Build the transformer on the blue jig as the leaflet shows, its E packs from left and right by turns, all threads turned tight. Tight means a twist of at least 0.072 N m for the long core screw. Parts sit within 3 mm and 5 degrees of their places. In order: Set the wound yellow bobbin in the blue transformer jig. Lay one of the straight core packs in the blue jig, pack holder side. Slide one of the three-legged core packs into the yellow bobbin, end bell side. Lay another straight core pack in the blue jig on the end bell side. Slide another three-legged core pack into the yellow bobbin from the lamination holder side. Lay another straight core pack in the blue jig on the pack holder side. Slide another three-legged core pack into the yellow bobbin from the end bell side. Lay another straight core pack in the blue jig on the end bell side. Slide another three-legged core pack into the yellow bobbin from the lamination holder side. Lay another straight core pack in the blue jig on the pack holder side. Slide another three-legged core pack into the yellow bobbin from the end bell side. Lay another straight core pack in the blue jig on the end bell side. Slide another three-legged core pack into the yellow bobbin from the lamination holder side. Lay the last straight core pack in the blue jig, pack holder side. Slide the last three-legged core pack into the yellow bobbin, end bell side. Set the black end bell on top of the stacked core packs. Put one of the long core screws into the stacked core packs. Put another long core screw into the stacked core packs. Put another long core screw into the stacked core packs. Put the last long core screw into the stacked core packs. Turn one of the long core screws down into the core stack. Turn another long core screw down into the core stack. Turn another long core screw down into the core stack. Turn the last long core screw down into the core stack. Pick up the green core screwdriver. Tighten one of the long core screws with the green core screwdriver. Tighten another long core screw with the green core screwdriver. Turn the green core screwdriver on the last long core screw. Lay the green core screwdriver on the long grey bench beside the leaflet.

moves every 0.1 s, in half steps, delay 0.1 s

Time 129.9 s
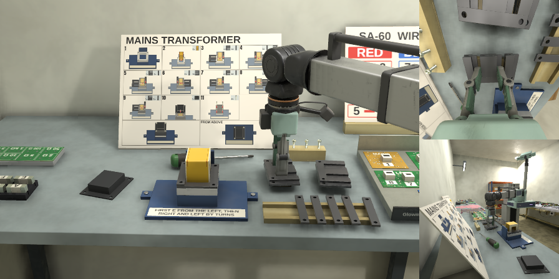C524 R537613473500600500504500400031e550555452

R483450489500446500500
R478442485500426500500
R472444481500410500500
R470458478500398500500
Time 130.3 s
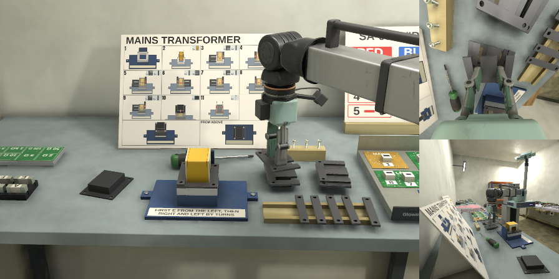C524 R535605471500600500534500406031e548550450

R467476477500392500500
R466488475500388500500
R466494475500388500500
R466498475500388500500
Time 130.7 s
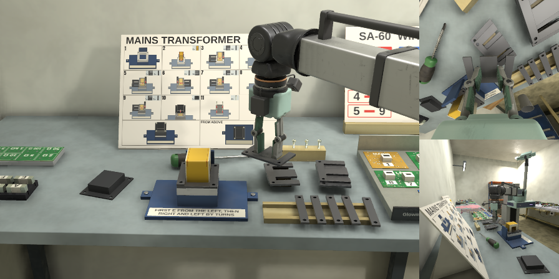C524 R529601467500600500582500443031e544545447

R464498476500388500500
R467498477500388500500
R467498477498388501500
R467500477498388501500
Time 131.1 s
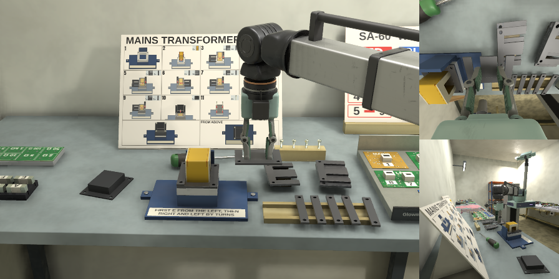C524 R523601463500600500599500512031e538545443

R465500478500390500500
R465500478500390500500
R466498475500388500500
R466500475500388500500
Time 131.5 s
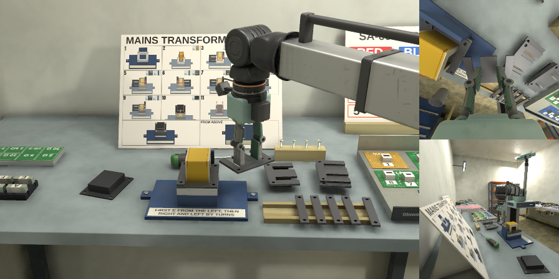C524 R517601459500600500573500568031e533545440

R469502476500392500500
R471508480500404500500
R474516482500418500500
R482518487500440500500
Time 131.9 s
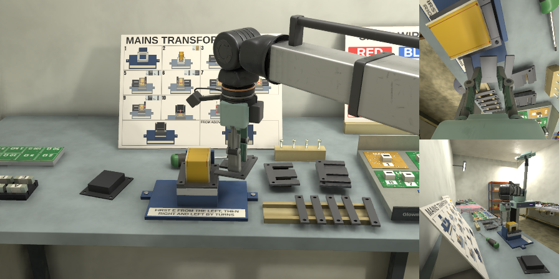C524 R513602456500600500530500595031e529545437

R489516492500460500500
R494510497500478500500
hold
hold
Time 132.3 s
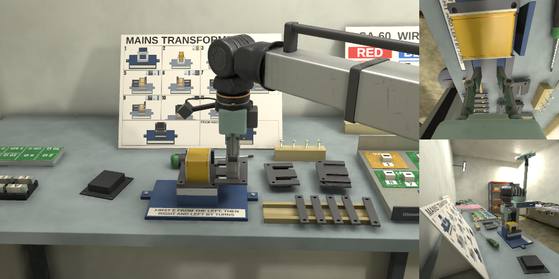C524 R511605455500600500507500600031e527548436

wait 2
R495500498500498500500
R488500500
R482500501
R478500501
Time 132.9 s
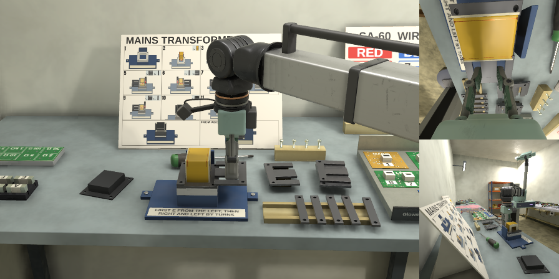C524 R510605454500600500506500600031e525548436

R476500502
R473500501
R474500503
R476500502
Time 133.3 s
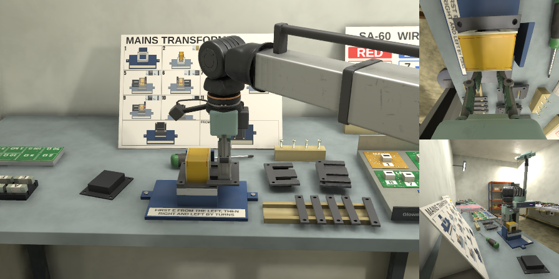C524 R506605455500600500506500600031e523548436

hold
R491500500
hold
hold
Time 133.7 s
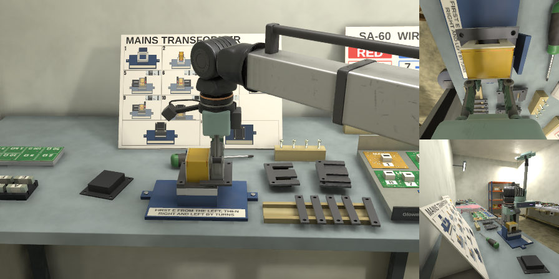C524 R503605455500600500506500600031e520548436

hold
R500500500500500500510
R500500500500500500503
hold
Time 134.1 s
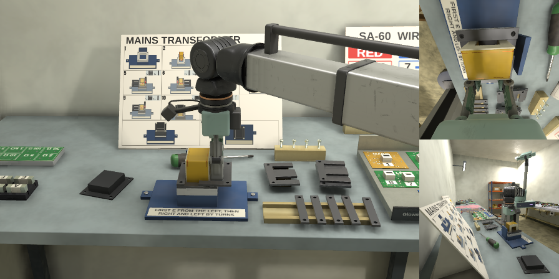C524 R503605455500600500506500600041e520548436

hold
hold
hold
hold
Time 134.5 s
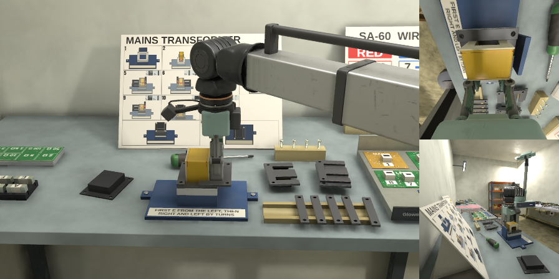C524 R503605455500600500506500600034e519548436

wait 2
R500486500
R502474499
R513470499
R529474498
R551488497
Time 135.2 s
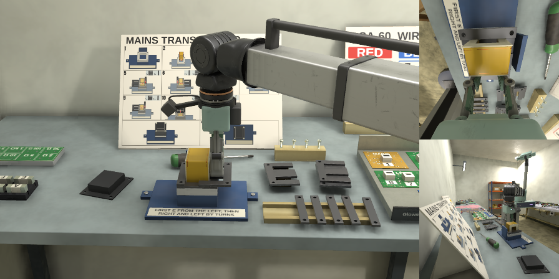C524 R503602455500600500506500600034e520546436

R566500496
R559520495
R538532498
R511532499
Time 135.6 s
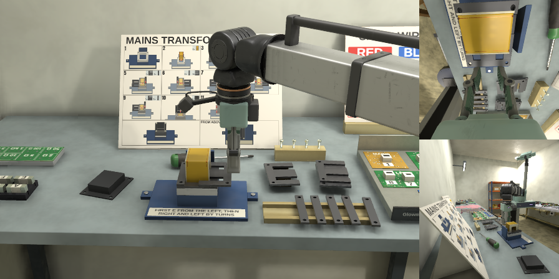C524 R512602454500600500506500600034e528545435

R490524503
R476514502
R467506502
R467502502
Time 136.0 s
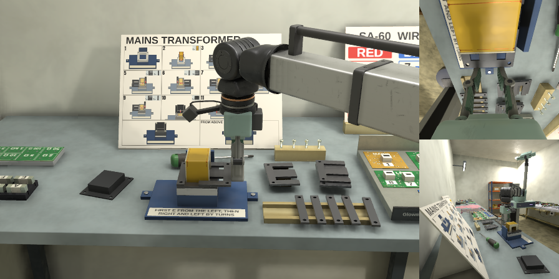C524 R512606454500600500506500600034e529549435

R469500501
R476500502
R482500501
hold
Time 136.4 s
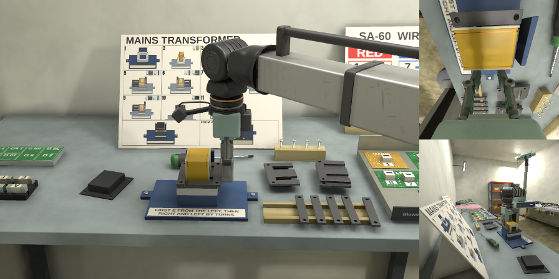C524 R507606455501600500506500600034e523549436

hold
hold
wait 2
R510500492501510502500
R523500483501524502500
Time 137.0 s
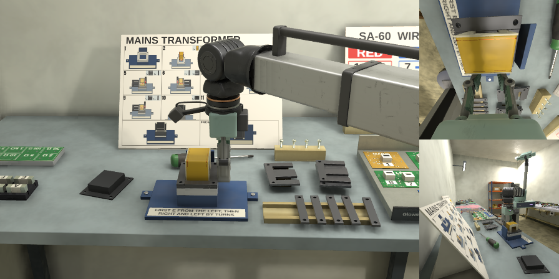C524 R506606455500600500506500600034e523549436

R542500468500548500500
R557500455500570500487
R568502445500586500500
R575506441500594500500
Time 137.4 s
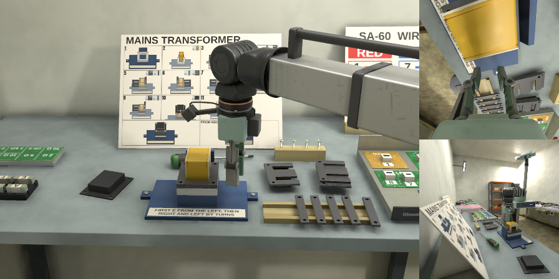C524 R515606448500600500540500592023e531549429

R577510437500598500500
R577516437498598501500
R577520437498598501500
R576522440500598500500
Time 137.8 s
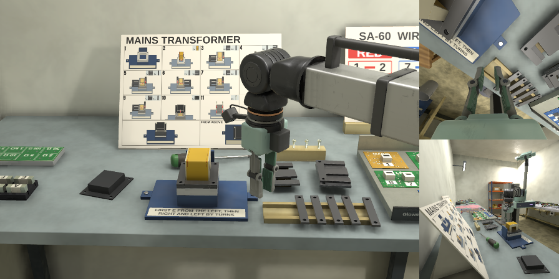C524 R526608439500600500578500562021e541550421

R575522441500596500500
R571522443500592500500
R558518452499576498500
R543512465499556498500
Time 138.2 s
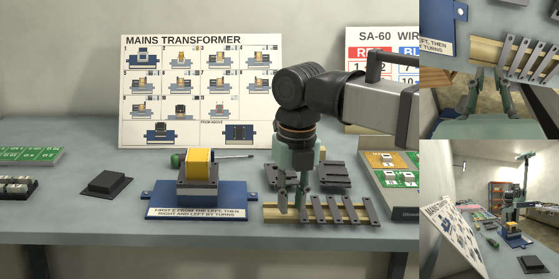C524 R538612429500600500599500513021e553553411

R523506480500532500500
hold
hold
hold
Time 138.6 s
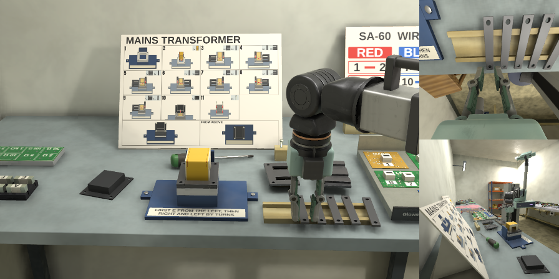C524 R542613426500600500600500494021e558555406

hold
R500506500
R502512499
R500518500
R500518500
R500514500
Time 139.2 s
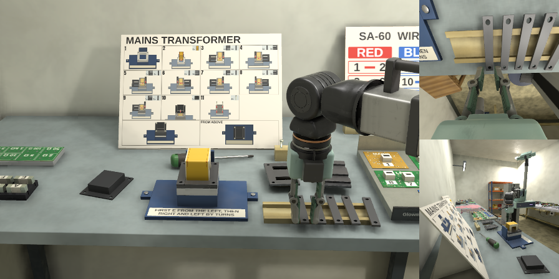C524 R542614426500600500600500494021e558556406

hold
hold
R500500500500500500478
hold
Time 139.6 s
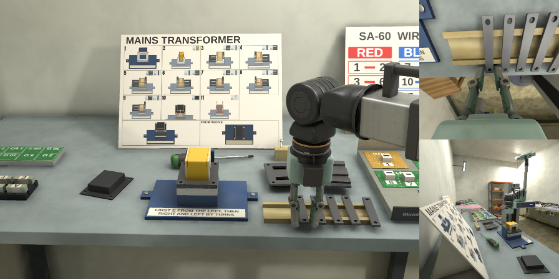C524 R542616426500600500600500494021e558557406

hold
hold
hold
hold
R476488511
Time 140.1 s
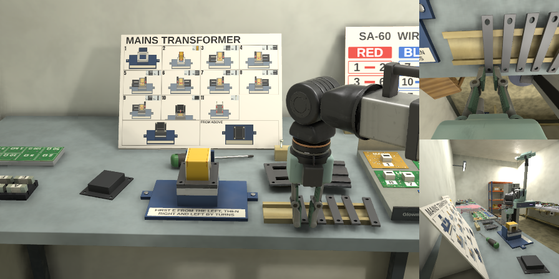C524 R542616426500600500600500494015e558557406

R448474522
R413450536
R388434545
R371428552
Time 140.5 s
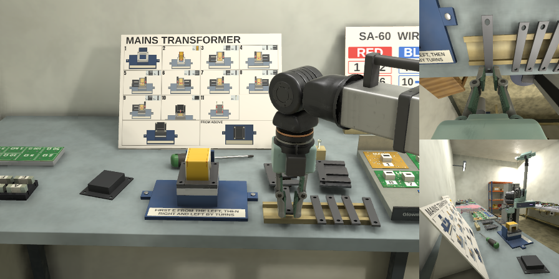C524 R533611430500600500600500494015e552555409

R366438555
R368458554
R375478550
R407496538
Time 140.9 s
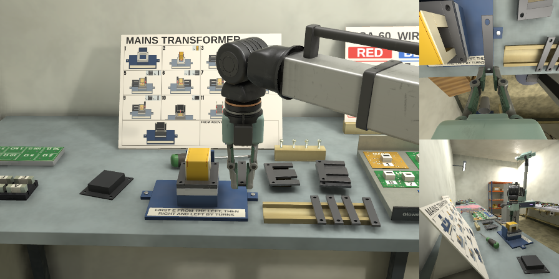C524 R511602439500600500600500494015e531546419

R442508523
R474510510
hold
hold
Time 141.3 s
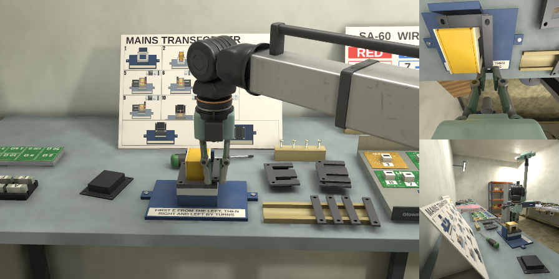C524 R501603443500600500600500494015e519546425

hold
R497502504
R495506507
R494508506
R496508505
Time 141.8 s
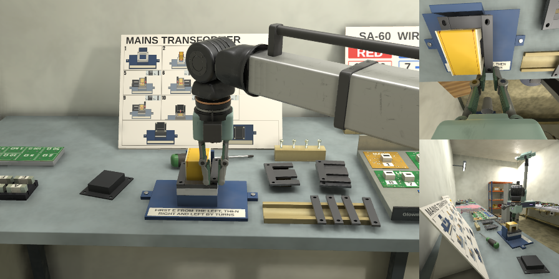C524 R501603443500600500600500494015e519547426

hold
R500504500
R500502500
hold
